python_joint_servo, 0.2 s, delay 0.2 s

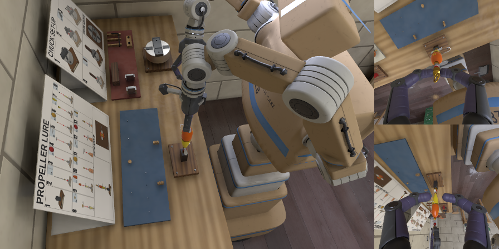R joints 117 47 -81 133 -67 22 23, 317 -131 216, 11 49 -87, -97 24 1, 20, tips 0 -18 130, 0 19 131. L joints 152 -7 -128 88 -43 61 -101, 363 55 257, -1 0 -100, -37 -93 0, 9, tips 0 13 130, 0 -13 130. Torso joints 444. Base. Camera 507 486 944, -17 -52 -84, -98 20 8
right.servo_j([2.035, 0.816, -1.413, 2.313, -1.161, 0.390, 0.406])
right.gripper.move(0.020)
right.move_thumb(0.000, -0.018, 0.130)
right.move_index(0.000, 0.019, 0.131)
left.servo_j([2.653, -0.117, -2.236, 1.543, -0.743, 1.061, -1.761])
left.gripper.move(0.009)
left.move_thumb(0.000, 0.013, 0.130)
left.move_index(0.000, -0.013, 0.130)
torso.move(0.444)
base.move(0.000, 0.000, 0.000)

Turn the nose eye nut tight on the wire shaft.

right.servo_j([2.036, 0.816, -1.412, 2.313, -1.162, 0.392, 0.406])
left.servo_j([2.659, -0.112, -2.238, 1.550, -0.733, 1.059, -2.176])
left.gripper.move(0.000)
left.move_thumb(0.000, -0.001, 0.120)
left.move_index(0.000, 0.011, 0.114)
